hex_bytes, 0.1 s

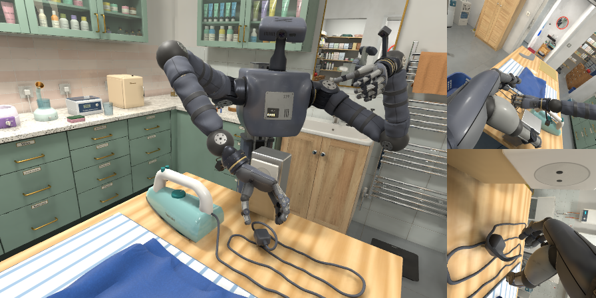R 120 380 530, 8 70 -71, 98 6 17, 64, tips 15 7 125, 21 86 125, 4 86 125, -12 87 122, -27 89 109. L 355 64 747, -93 37 -5, -6 -3 100, 96, tips 15 12 123, 21 -106 124, 4 -106 125, -13 -107 122, -28 -104 102. Camera 468, 2 36 93, 100 -6 0

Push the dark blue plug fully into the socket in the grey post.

82B80581F80080080057D8008008008017F18008007F18008008008008007F37FE800800800800800800000800800800800800800800800800800800800800800800
